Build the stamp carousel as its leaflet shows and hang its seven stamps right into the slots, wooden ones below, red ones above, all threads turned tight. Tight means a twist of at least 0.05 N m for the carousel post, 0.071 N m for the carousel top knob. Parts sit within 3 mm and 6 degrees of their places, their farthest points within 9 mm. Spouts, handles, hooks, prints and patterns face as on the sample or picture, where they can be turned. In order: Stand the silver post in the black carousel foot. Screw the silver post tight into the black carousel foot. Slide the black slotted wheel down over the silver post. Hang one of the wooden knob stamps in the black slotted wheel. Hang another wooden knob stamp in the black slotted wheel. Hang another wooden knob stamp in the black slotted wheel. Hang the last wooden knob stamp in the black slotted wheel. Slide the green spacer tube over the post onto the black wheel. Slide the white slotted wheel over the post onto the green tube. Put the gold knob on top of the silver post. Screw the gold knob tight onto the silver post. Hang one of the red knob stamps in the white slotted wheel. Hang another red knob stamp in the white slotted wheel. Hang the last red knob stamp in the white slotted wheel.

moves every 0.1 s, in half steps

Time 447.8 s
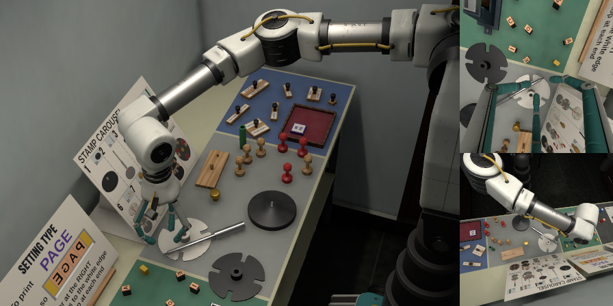C545 R454765453500600500420500560040t500480699i534520700m483510699e519672511

R491560514
R493558512
R496552507
R499540502
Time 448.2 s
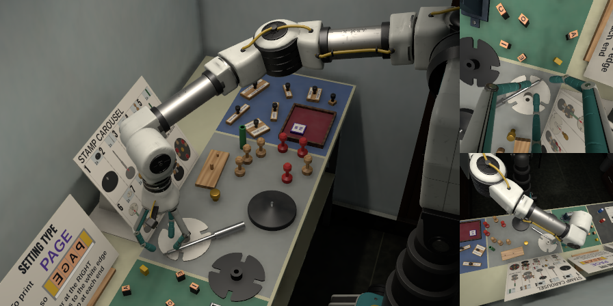C545 R453774455500600500420500560040t500480699i534520700m483510699e520677509

R500526502
R502514500
hold
hold
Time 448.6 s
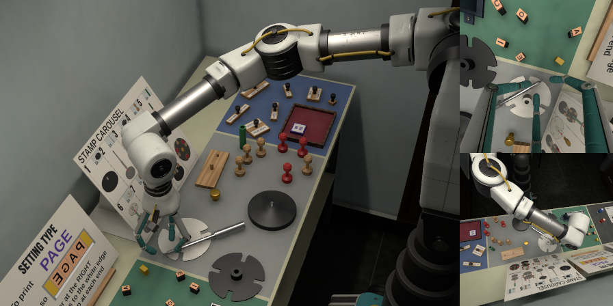C545 R453777455500600500420500560040t500480699i534520700m483510699e520679508

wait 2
R501502498
R501504498
R501510498
R501516498500498500500
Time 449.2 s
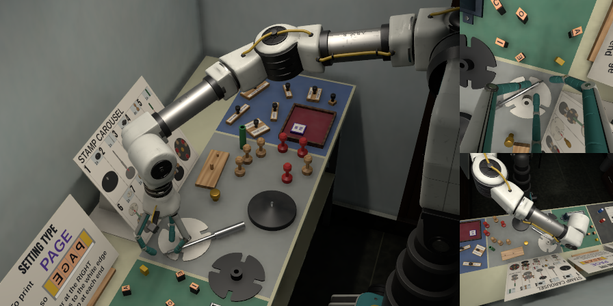C545 R453777455500600500420500560040t500480699i534520700m483510699e520679508

R501520498
R501522498
R501518498500498500500
R501512496
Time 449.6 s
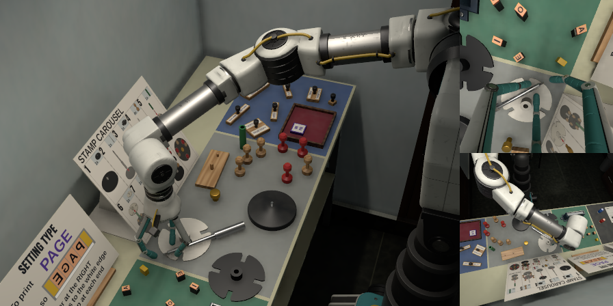C545 R453781455500600500419500559040t500480699i534520700m483510699e520681507

R501506498
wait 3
R501498498
hold
Rt500502501
Rm502499501
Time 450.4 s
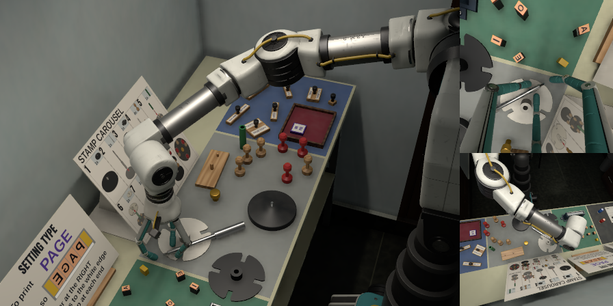C545 R453782455500600500419500559039t500481700i534520700m483510699e520682507

hold
Rt500502501
Rm502499501
Rt500502500
Rt500504499m501499500
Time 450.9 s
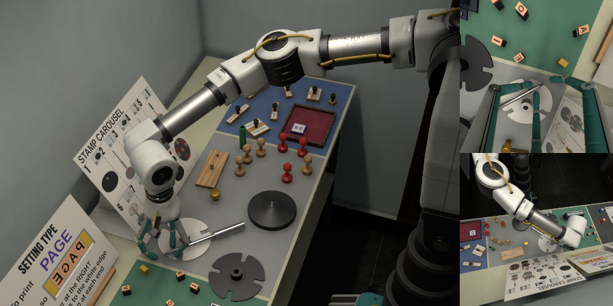C545 R453782455500600500419500559036t500483701i534520700m485509701e520682507

Rt500505499
hold
Rt500504499
Rt500503499
hold
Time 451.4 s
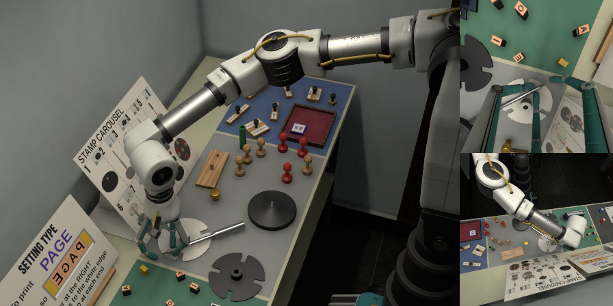C545 R453782455500600500419500559031t500490699i534520700m486508700e520682507

hold
R501498498t500501500
hold
R500494498t500502500
R500492498
R500486498
R501480498
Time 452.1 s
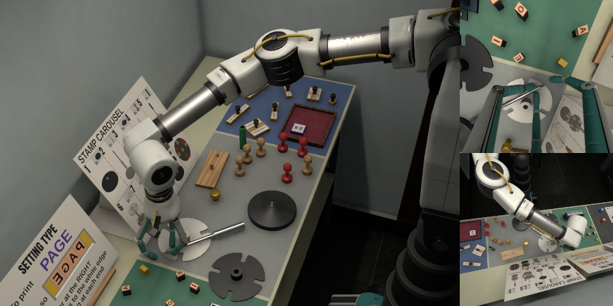C545 R453781455500600500419500559030t500492699i534520700m486508701e520682507

R501474498t500499500
R503470497t500499500
R501464498
R502462500
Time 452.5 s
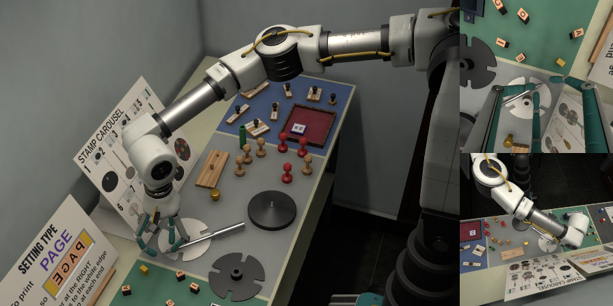C545 R453777455500600500419500559030t500491699i534520700m486508701e520679508

R500462500
R502468500
R501476498
R501482498
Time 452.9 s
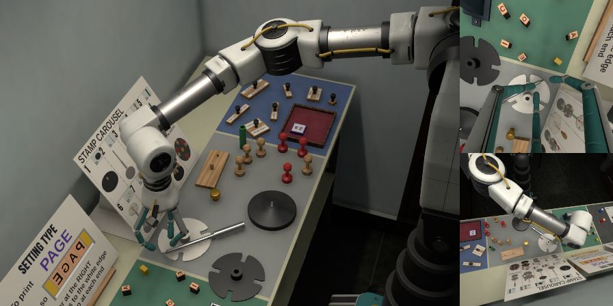C545 R453772455500600500419500559030t500491699i534520700m486508701e520676510

hold
hold
hold
hold
R511498504500504500500t500488500i483490500m496502499
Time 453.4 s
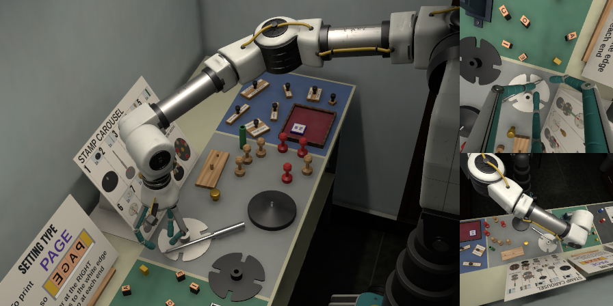C545 R453771455500600500419500559030t500491699i534520700m486508701e520676510

R525498511500510500500t500483500i488493500m492505499e506490525
R548500522500522502500t500483500i495497500m489506499e516488552
R571500533500532502500
R592502544500542500500
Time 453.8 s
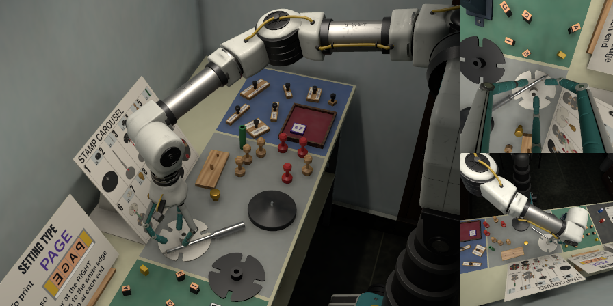C545 R458771458499600500425499566044t500471699i524514700m475514699e522674517

R604502550500548500500m499501500
R608504551500550498500
R605506547500548498500
R590512541500542498500
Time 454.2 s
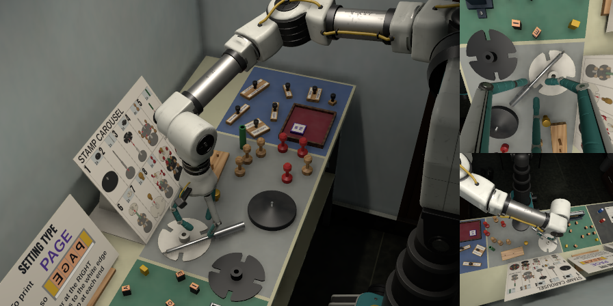C545 R474772466499600500444499583045t500471699i525514700m474515699e529672532

R571518531500534498500
R548518520500524498500
R529516510
hold
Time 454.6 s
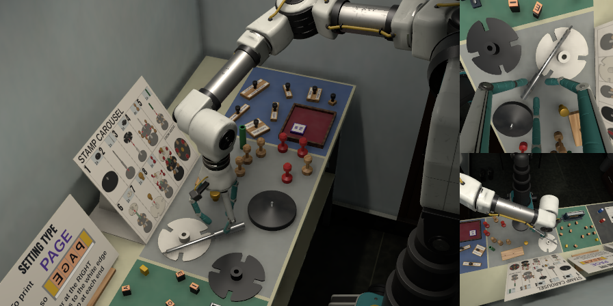C545 R483775471500600500458500591045t500471699i525514700m474515699e533673539

R506504501502502500500
hold
hold
hold
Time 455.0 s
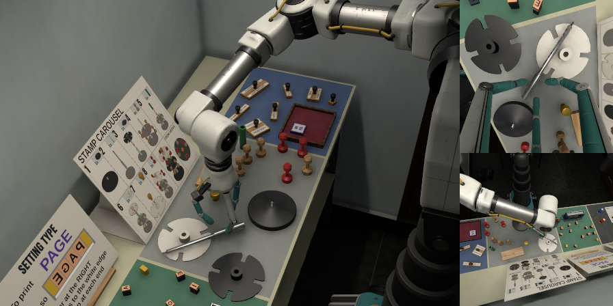C545 R484775471500600500458500591045t500471699i525514700m474515699e534673539

R501502498500502500500
R503508497
R505516497
R505524497500502500500
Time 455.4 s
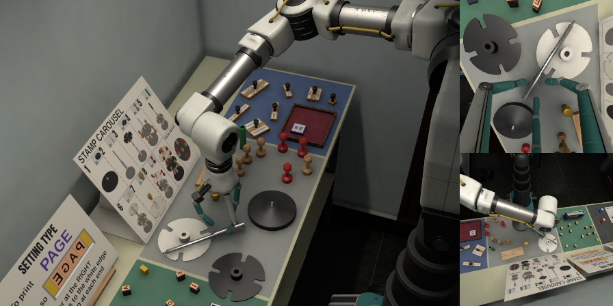C545 R484777471500600500459500591045t500471699i525514700m474515699e534674539

R505528497
R503528497500502500500
R501522498
R501516498
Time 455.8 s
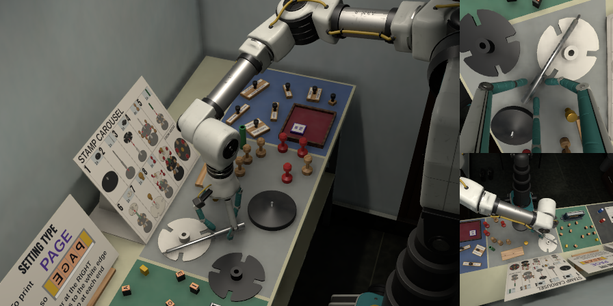C545 R485781471500600500460500592045t500471699i525514700m474515699e534677538

hold
hold
hold
hold
Rt500503500i497498500m502499500
